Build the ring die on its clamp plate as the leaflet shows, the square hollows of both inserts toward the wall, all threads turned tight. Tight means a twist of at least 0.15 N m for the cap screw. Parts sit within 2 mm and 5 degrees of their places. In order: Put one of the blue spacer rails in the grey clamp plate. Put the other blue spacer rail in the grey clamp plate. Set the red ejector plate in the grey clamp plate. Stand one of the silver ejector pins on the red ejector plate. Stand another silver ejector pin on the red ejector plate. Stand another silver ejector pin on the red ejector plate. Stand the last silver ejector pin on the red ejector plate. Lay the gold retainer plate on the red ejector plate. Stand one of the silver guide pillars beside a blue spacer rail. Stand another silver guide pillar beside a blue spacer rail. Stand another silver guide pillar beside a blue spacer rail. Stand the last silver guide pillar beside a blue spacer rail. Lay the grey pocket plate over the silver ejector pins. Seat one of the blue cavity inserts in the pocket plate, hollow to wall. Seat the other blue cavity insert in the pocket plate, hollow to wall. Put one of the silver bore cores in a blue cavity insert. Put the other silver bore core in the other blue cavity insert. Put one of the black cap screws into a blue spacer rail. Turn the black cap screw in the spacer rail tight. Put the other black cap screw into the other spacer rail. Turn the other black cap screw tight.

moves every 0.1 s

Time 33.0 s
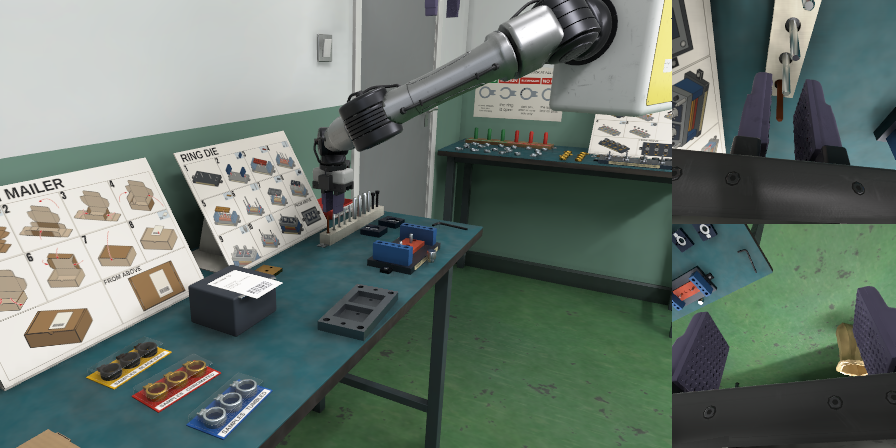C517 R581467677500600500572500569094e660436664 L500593586500600500586500450020e520524510

L501514500
L500509500
hold
L500502499
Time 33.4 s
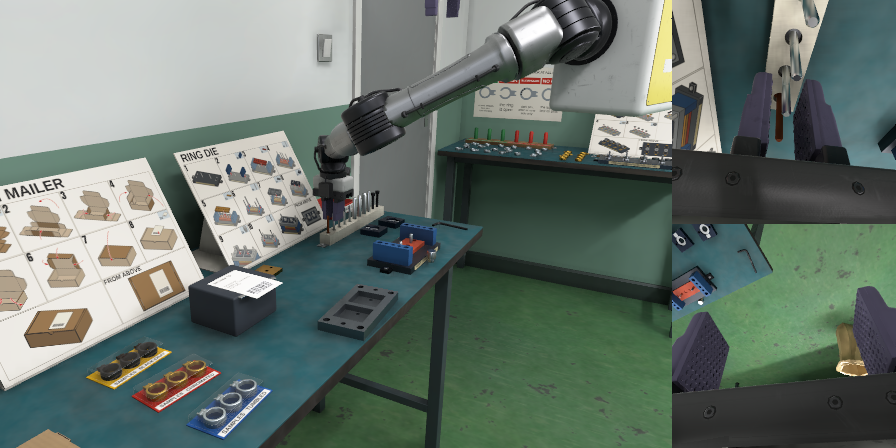C517 R581467677500600500572500569094e660436664 L500597586500600500586500450020e521526511

hold
L500500500500500500480
hold
L500500500
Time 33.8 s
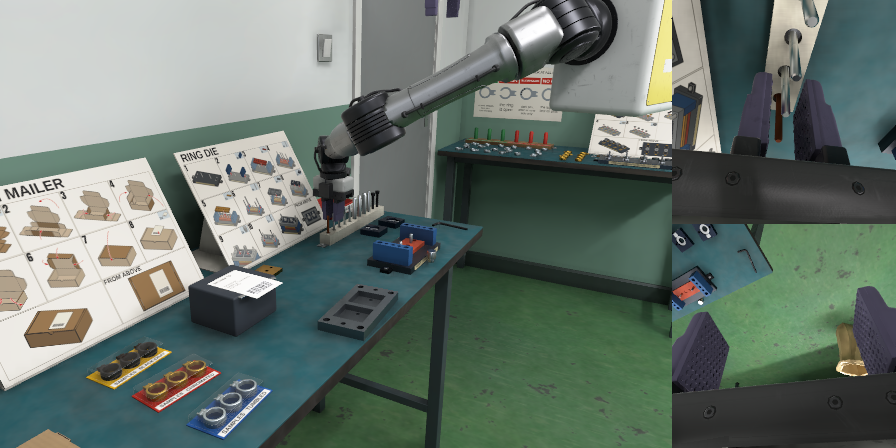C517 R581467677500600500572500569094e660436664 L500597586500600500586500450020e521526511

hold
hold
hold
hold
hold
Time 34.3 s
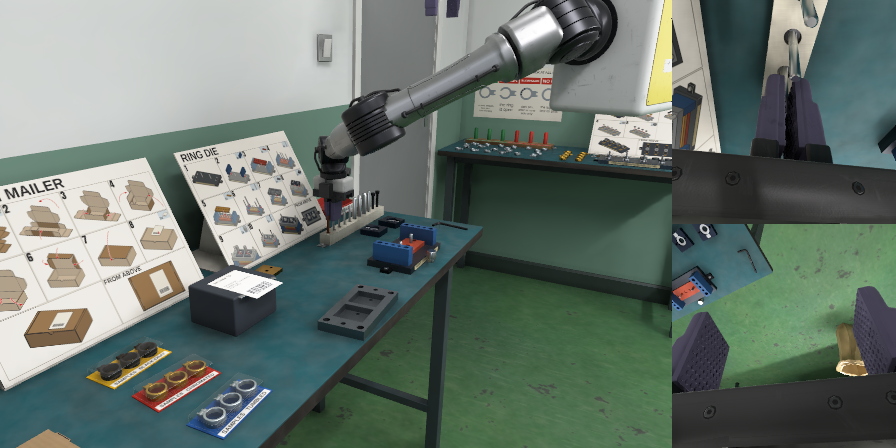C517 R581467677500600500572500569094e660436664 L501598586500600500586500450005e521526511

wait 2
L500493500
L502486499
L510480493
L522479486
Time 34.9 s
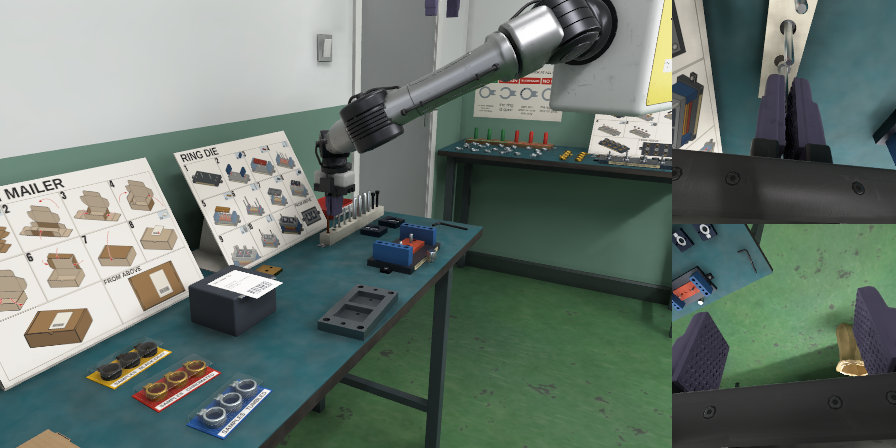C517 R581467677500600500572500569094e660436664 L501594586500600500586500450005e520524508

L536484478
L545492473
L549498470501500501500e502496467
L550500470501500502500
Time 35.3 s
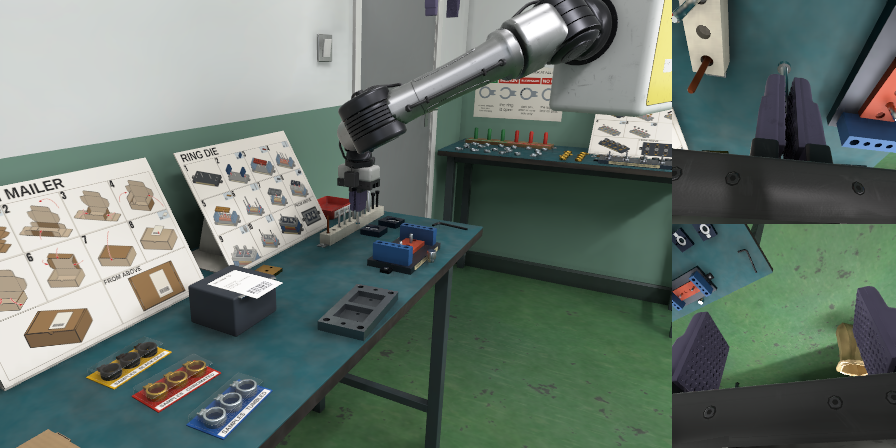C517 R581467677500600500572500569094e660436664 L519588575499600501586501450005e520522495

L550501470502500504500
L551502470504500506500
L548505471504500506500
L542507474503500505500
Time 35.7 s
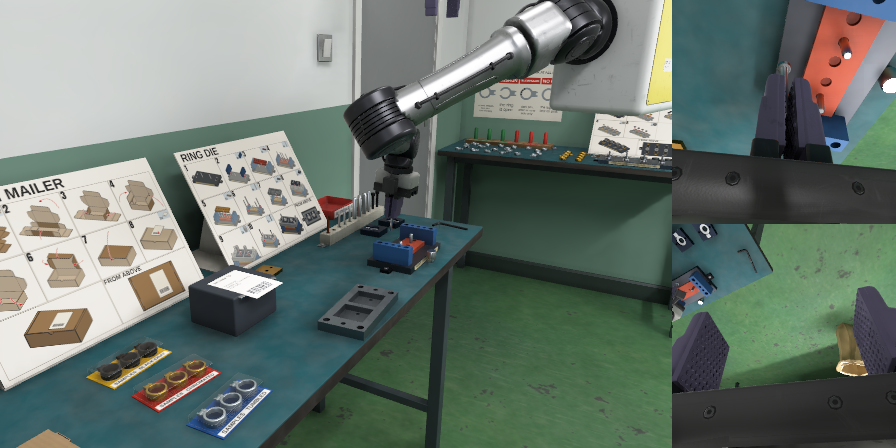C517 R581467677500600500572500569094e660436664 L537589564492600505586509450005e523523483

L529508483502500503500
L517509490
L506506496
hold
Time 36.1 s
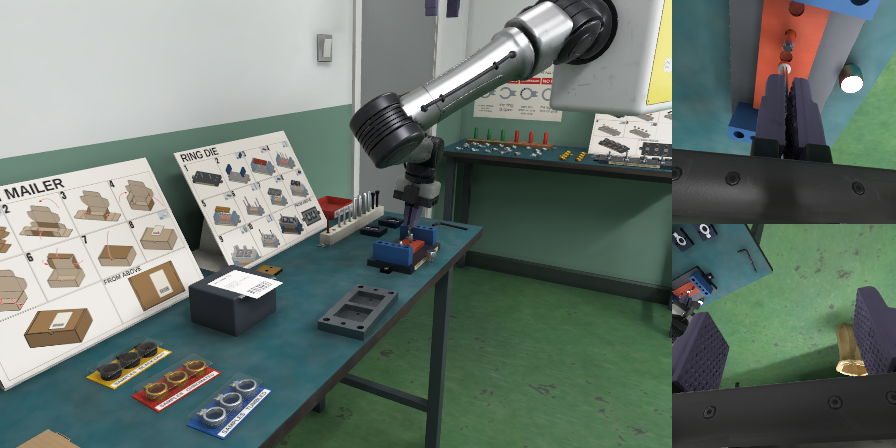C517 R581467677500600500572500569094e660436664 L548592557488599507586514450005e525525480

L500500500
hold
L500501500
L499506501
L498511501
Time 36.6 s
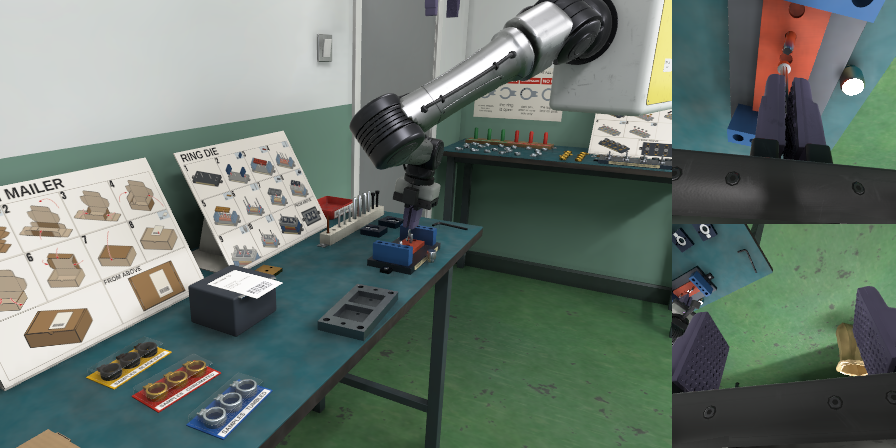C517 R581467677500600500572500569094e660436664 L548594557488599507586514450005e525526480

L498511500
L499507500
L501504499
hold
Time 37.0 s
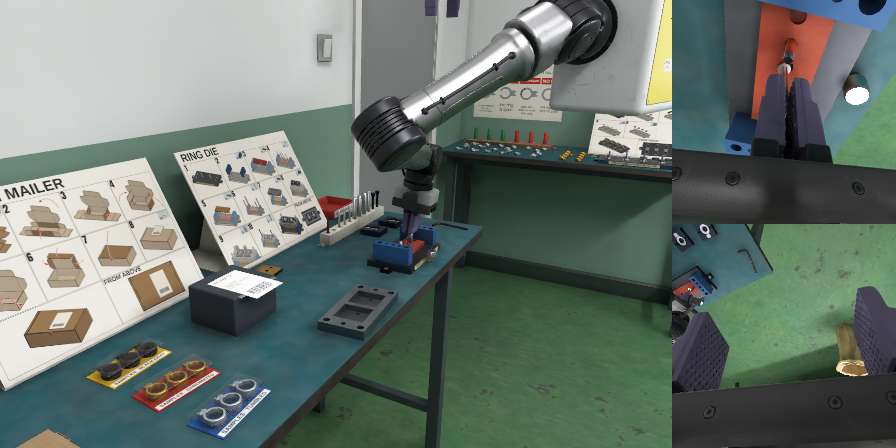C517 R580467677500600500572500569094e660436664 L547596557488599507586514450005e526527481

L501502500498500497500
L499502501496500494500
L497501502495500492500
L496501502495500492500
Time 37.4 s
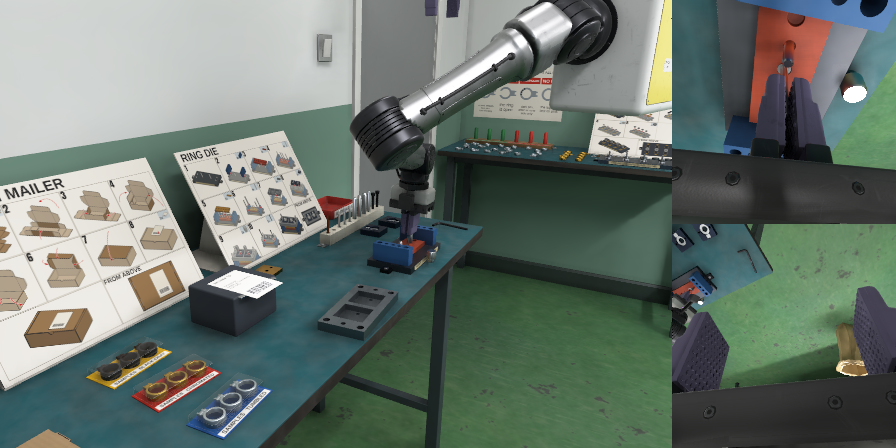C517 R581467677500600500572500569094e660436664 L547597558497600502586504450005e525527482

hold
L499500500499500498500
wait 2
L500500500500500500510
hold
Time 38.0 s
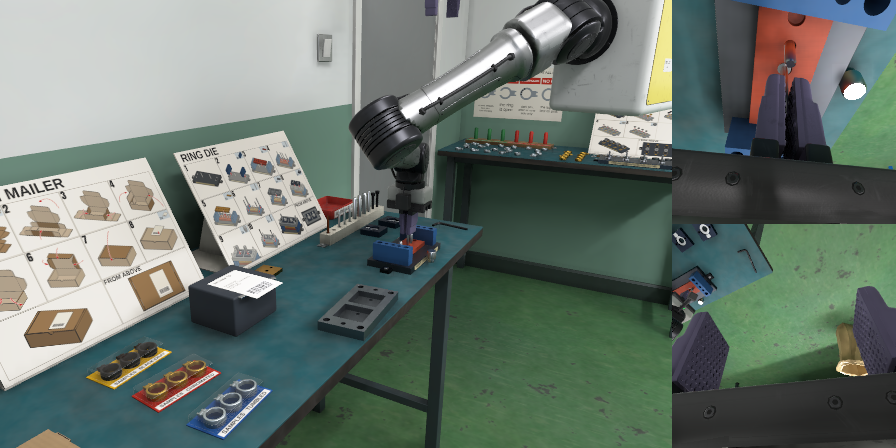C517 R581467677500600500572500569094e660436664 L546597558500600500586500450005e525527483

hold
hold
hold
hold
L500499500
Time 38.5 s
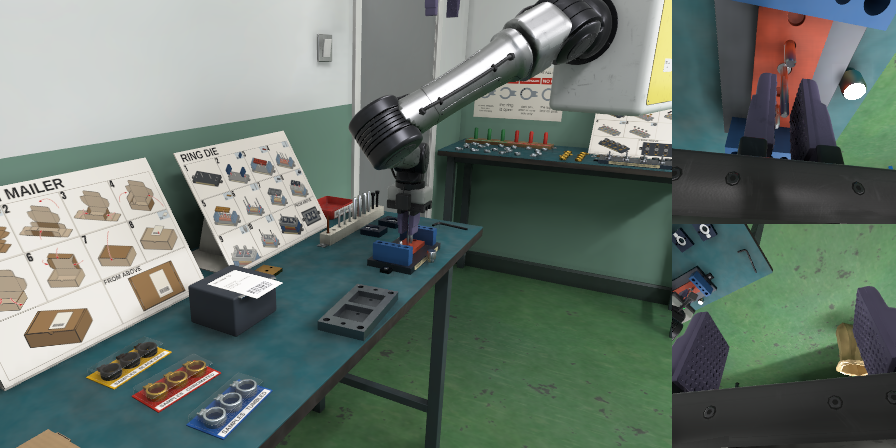C517 R581467677500600500572500569094e660436664 L546597558500600500586500450015e525527483

L500494500
L498487502
L490479509
L479476517500500500505
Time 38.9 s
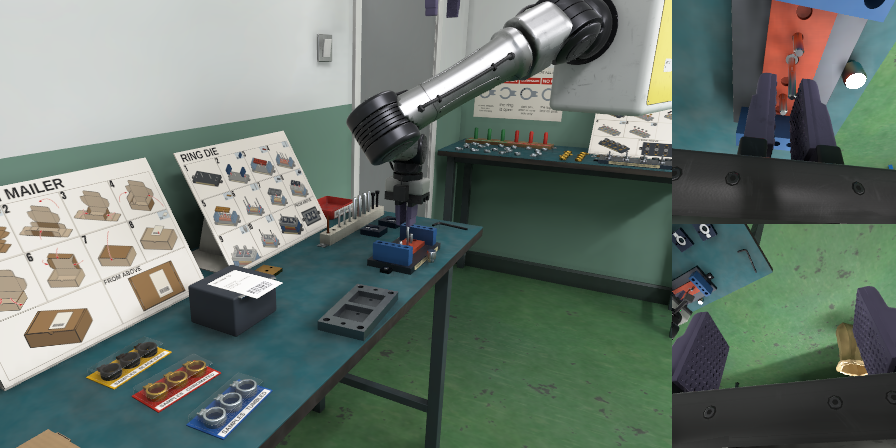C517 R581467677500600500572500569094e660436664 L544591560500600500586500450015e523525483

L468482526e490490518
L460490533
L457496536
L456499537
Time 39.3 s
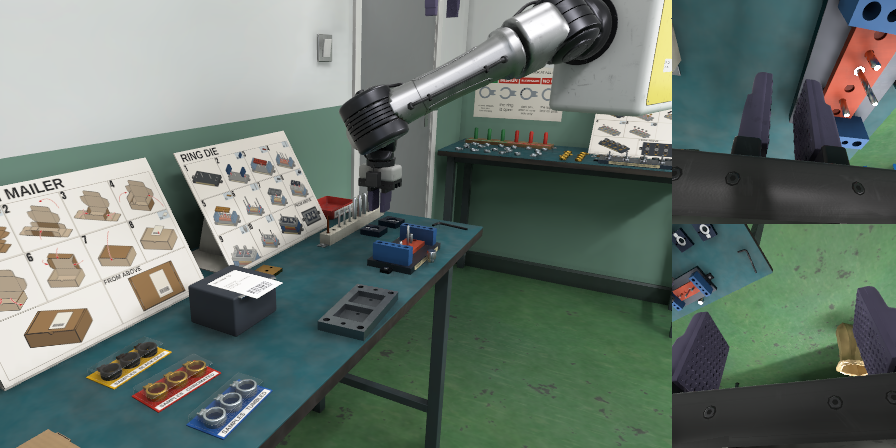C517 R581467677500600500572500569094e660436664 L527587573500600500586500450020e520522492

L457500536
L457501536
L459503534
L464506530
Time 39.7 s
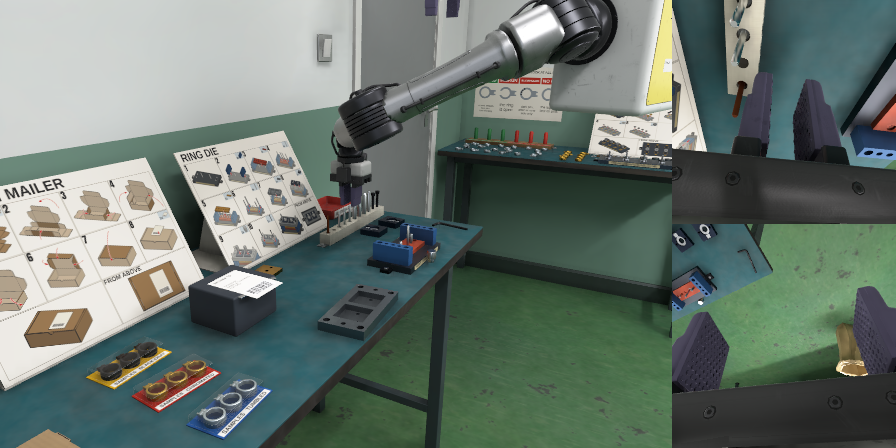C517 R581467677500600500572500569094e660436664 L510588588501600499586499450020e519523507

L475508520
L485509512
L494507504
hold
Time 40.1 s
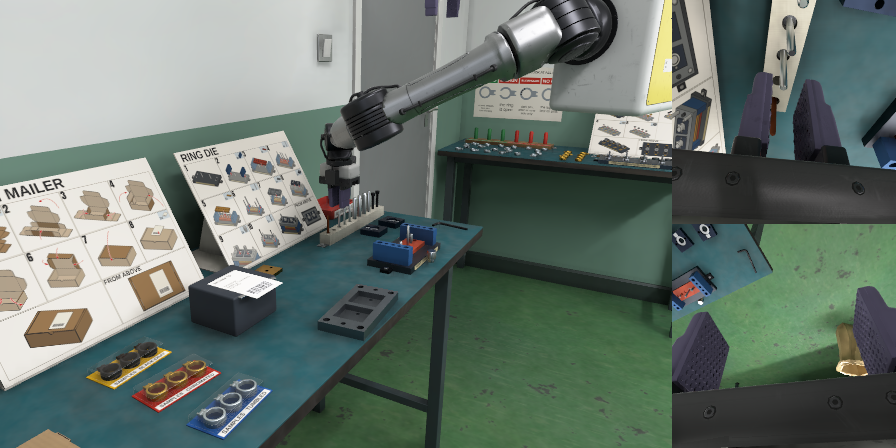C517 R581467677500600500572500569094e660436664 L505591592500600500586499450020e520525515

hold
hold
hold
L499503500
L499507500
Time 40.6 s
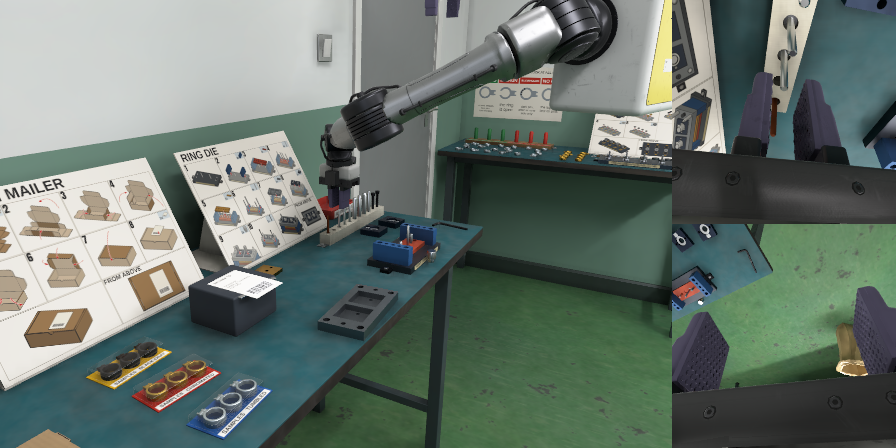C517 R581467677500600500572500569094e660436664 L504591592500600500586500450020e521525515

L500512500
L501515500
L500514500
L499509500
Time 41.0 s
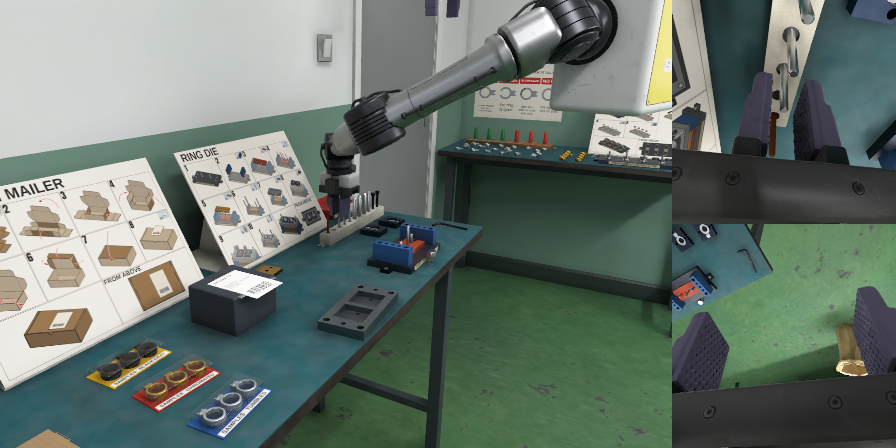C517 R581467677500600500572500569094e660436664 L504597592500600500586500450020e522527516

L499504500
hold
hold
L500500500500499500480
hold
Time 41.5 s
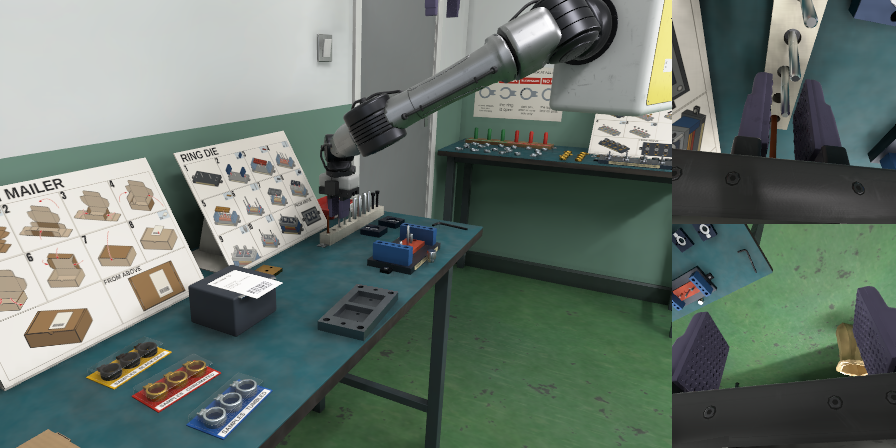C517 R581467677500600500572500569094e660436664 L504597592500600500587500450020e522528516

L500501500
hold
hold
hold
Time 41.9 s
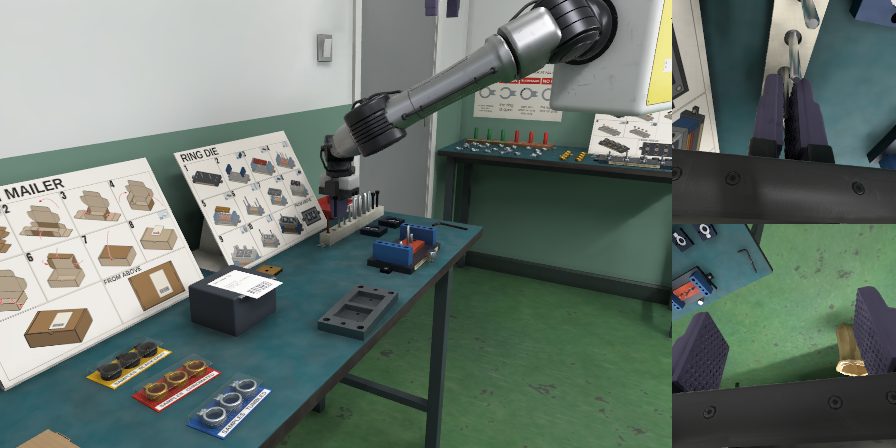C517 R581467677500600500572500569094e660436664 L504598592500600500587500450005e522528516

hold
hold
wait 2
L500492500
L502485499
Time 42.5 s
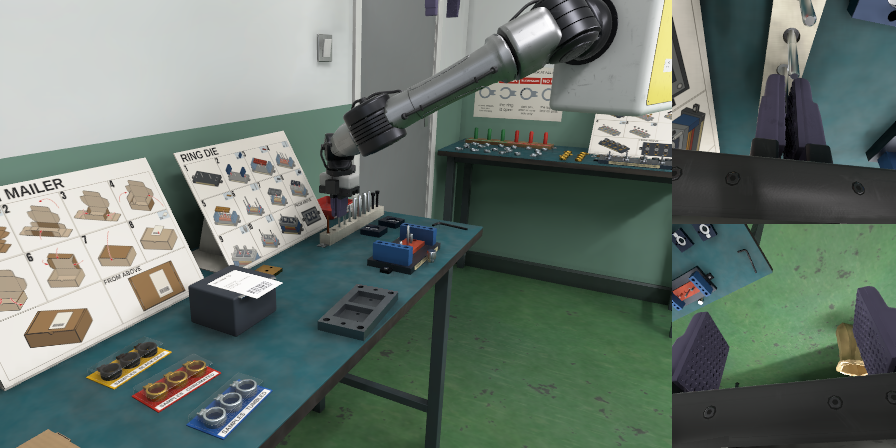C517 R581467677500600500572500569094e660436664 L504596592500600500587500450005e522527516

L513478493e493489485
L527476485
L541480478
L549488473
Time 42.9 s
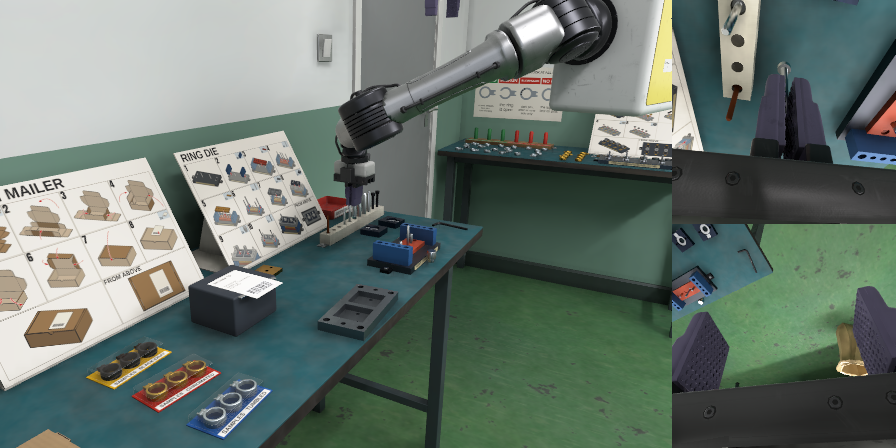C517 R580467677500600500572500569094e660436664 L517587586499600500587501450005e520524507

L553493472501500501500
L554496471501500502500
L555497471502501504500
L554499471503501506500
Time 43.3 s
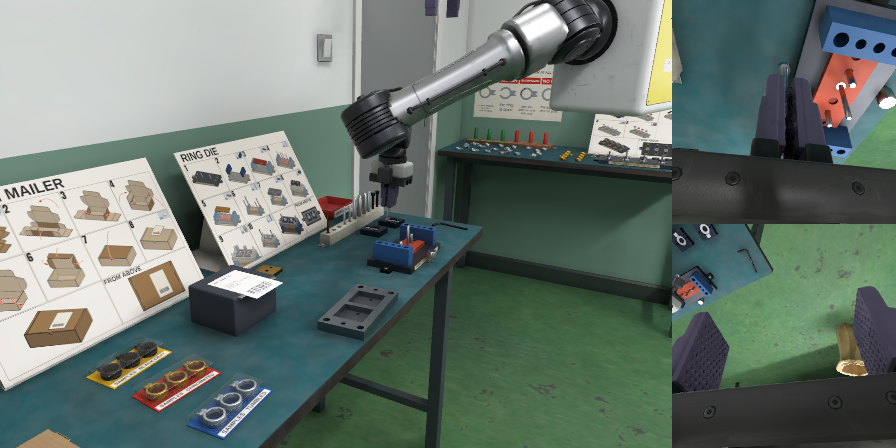C517 R581467677500600500572500569094e660436664 L539585574494600503586506450005e521525496

L550506473504500506500
L542514477504500505500
L525518487502500503500e507510495
L510517496
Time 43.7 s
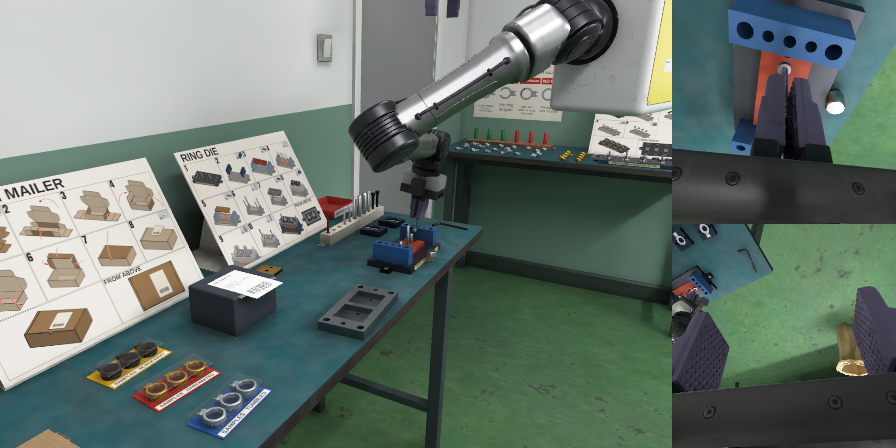C517 R581467677500600500572500569094e660436664 L553590566488599507586514450005e524529490

L500510500
L500504500500500500500
hold
L500500500
L499501500
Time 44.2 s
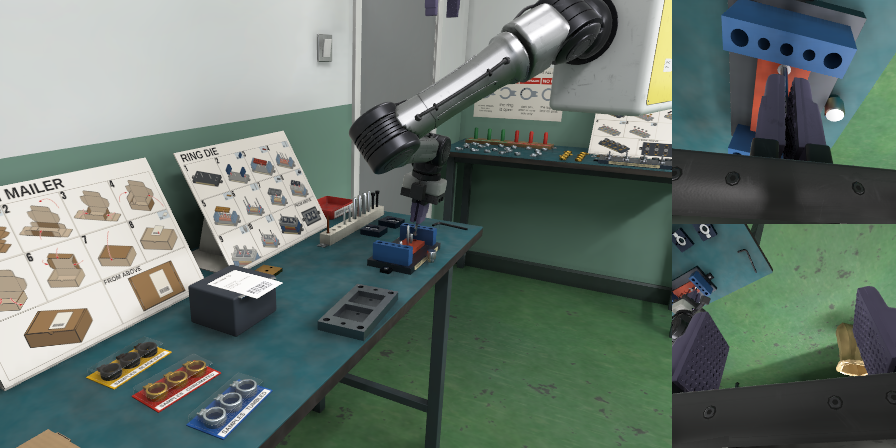C517 R581467677500600500572500569094e660436664 L553592566488599507586514451005e525530490

L499506500
L499510499
L500510500
L500507500
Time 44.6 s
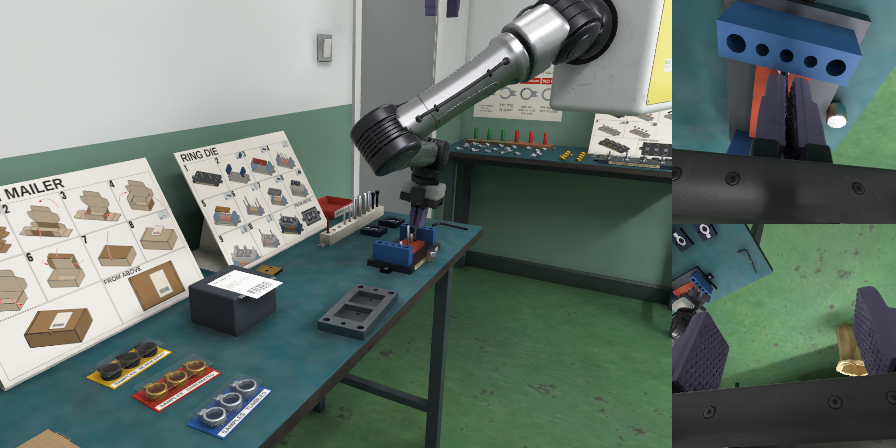C517 R581467677500600500572500569094e660436664 L553595566488599507586514451005e525531490

L500504500
L501502499
L500502500498500497500
L499502501496500493500
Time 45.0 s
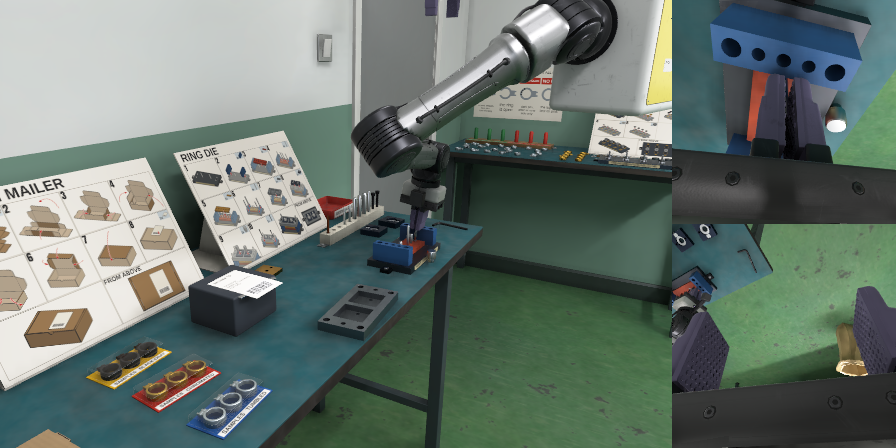C517 R581467677500600500572500569094e660436664 L553597566489599506586512450005e526532490

L497501502495500491500
L497501501496500492500
L498501501497500495500
hold
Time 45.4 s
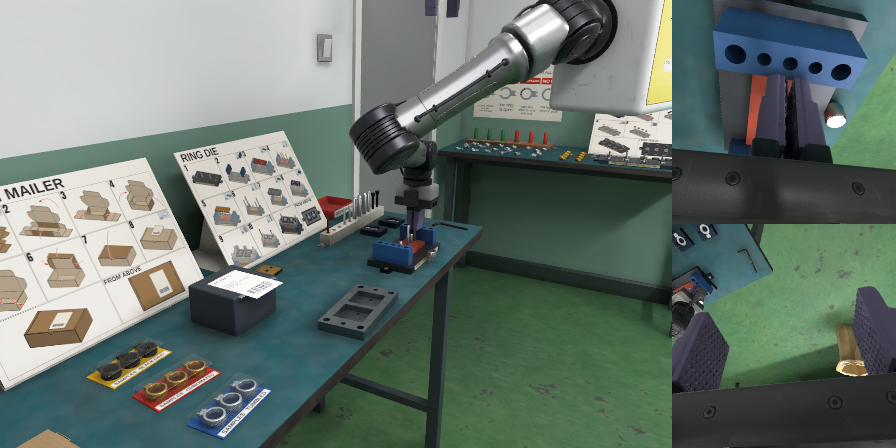C517 R581467677500600500572500569094e660436664 L552597566499600501587501450005e525531492

hold
hold
L500500500500500500510
hold
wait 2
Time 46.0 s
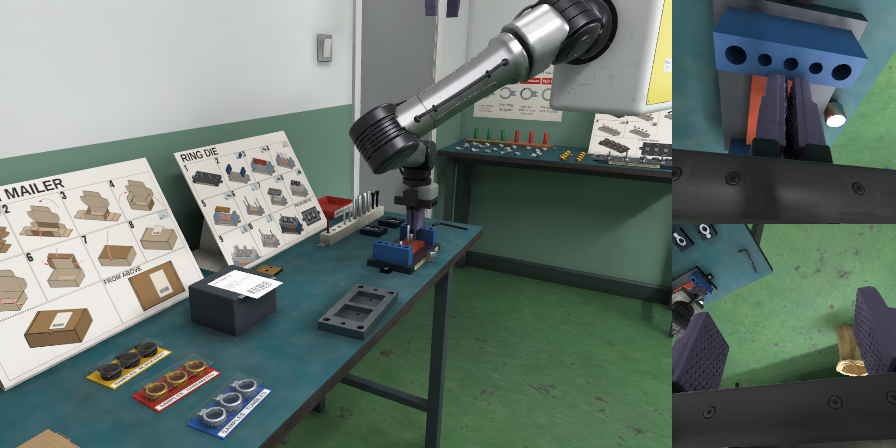C517 R581467677500600500572500569094e660436664 L552597566500600500587500450006e525531492

hold
hold
L500497500
L500491500
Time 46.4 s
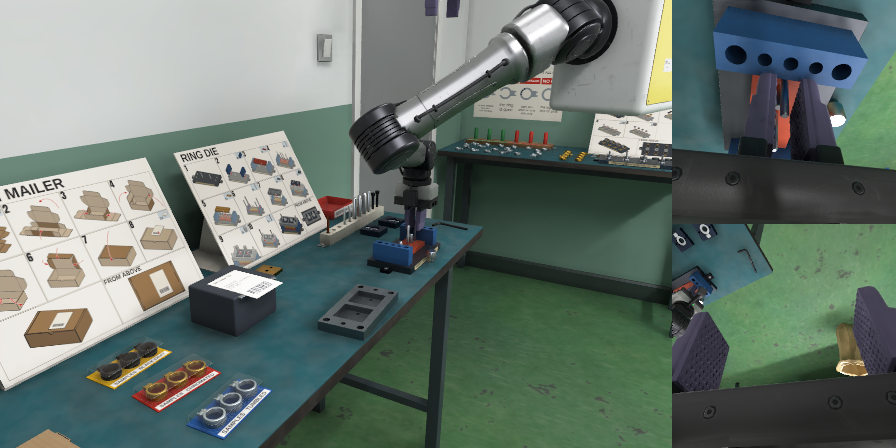C517 R581467677500600500572500569094e660436664 L552597566500600500587500450015e525531492

L494483504
L485476512
L472478520500500500505
L462486528
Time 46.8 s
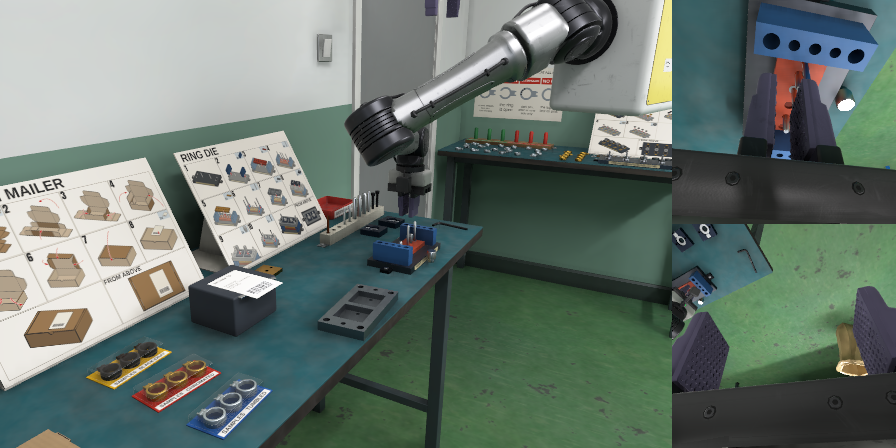C517 R581467677500600500572500569094e660436664 L546589571500600500587500450015e522527494

L457494532
L455498534
L454499534
L454500534
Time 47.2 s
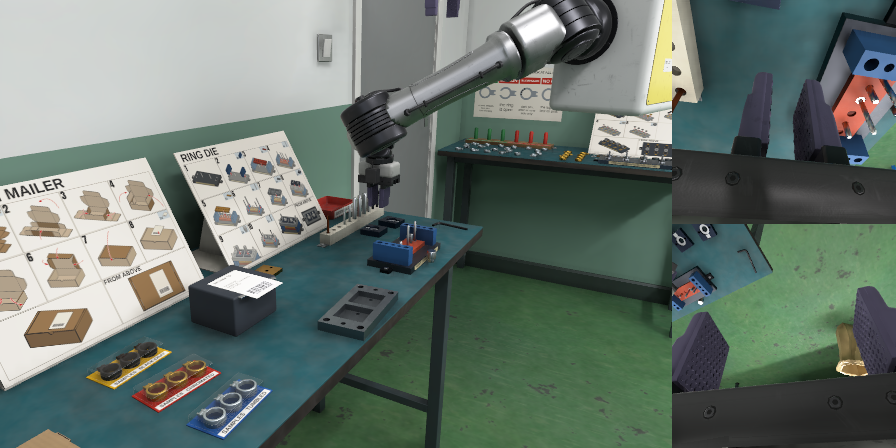C517 R581467677500600500572500569094e660436664 L527587584501600499587499450020e521525505

L456501533e498495532
L459504530
L467507523
L479509515
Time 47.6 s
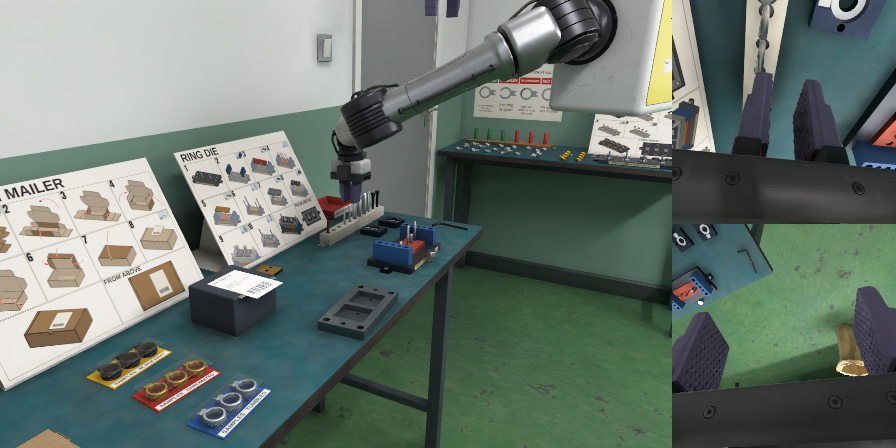C517 R580467677500600500572500569094e660436664 L511589597501600499587499450020e521524518

L490508507
hold
hold
hold
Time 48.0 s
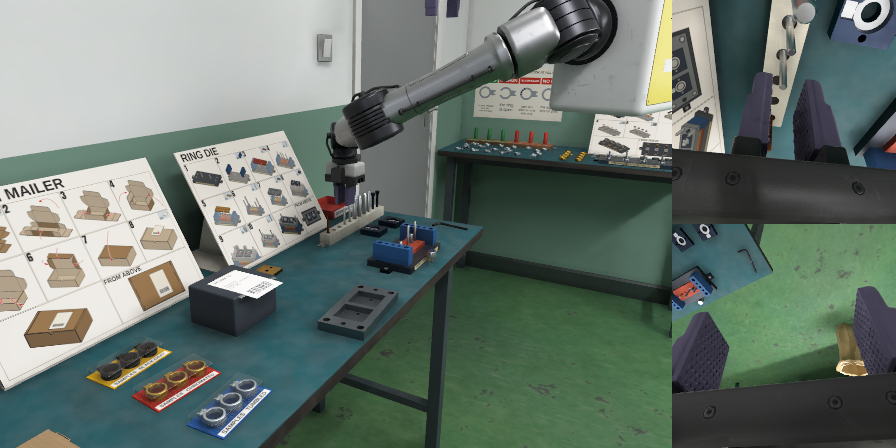C517 R581467677500600500572500569094e660436664 L508590599500600500587499450020e521525520

L500501500
hold
L499503500
L499506500
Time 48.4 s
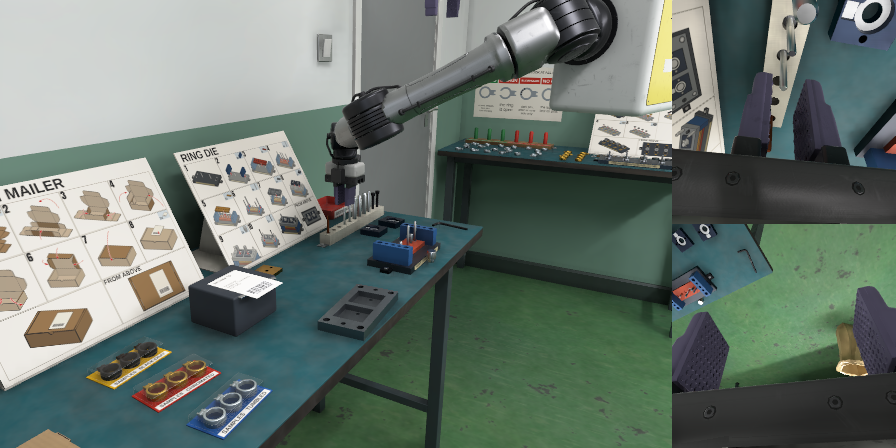C517 R581467677500600500572500569094e660436664 L508591599500600500587500450020e521525520

L500512500
L500515500
L500514500
L500509500
